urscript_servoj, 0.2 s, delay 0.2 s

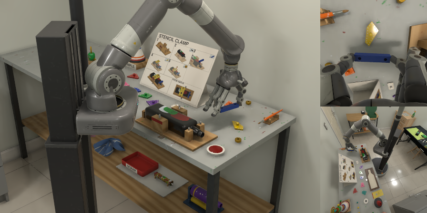R joints -37 39 -7 96 -8 53 159, 553 302 88, 0 0 -100, -83 -56 0, 97, tips 0 -64 175, 30 103 173, 0 56 178, -30 103 173. Torso joints 754. Base. Camera 345 -1449 950, -5 89 -45, 100 5 -1
servoj([-0.6466, 0.6828, -0.1260, 1.6805, -0.1357, 0.9196, 2.7828])
rq_move(93)
set_thumb([0.000, -0.064, 0.175])
set_index([0.030, 0.103, 0.173])
set_middle([0.000, 0.056, 0.178])
set_ring([-0.030, 0.103, 0.173])
set_torso([0.754])
set_base([0.000, 0.000, 0.0000])

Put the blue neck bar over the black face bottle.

servoj([-0.6229, 0.4563, -0.1267, 2.0039, -0.1336, 0.8148, 2.6880])
rq_move(119)
set_thumb([0.000, -0.032, 0.173])
set_index([0.030, 0.109, 0.170])
set_middle([0.000, 0.010, 0.168])
set_ring([-0.030, 0.109, 0.170])
set_base([0.000, 0.000, 0.0003])
